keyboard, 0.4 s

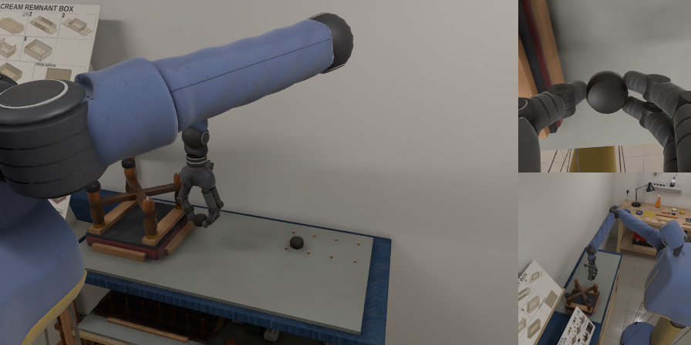R -174 668 1135, 0 100 0, 89 0 -45, 36, tips 0 -29 176, 15 29 178, -15 30 178. Base. Camera 801, 0 41 91, 100 -1 0

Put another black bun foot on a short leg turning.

> a47 r66 w69 q19 x15
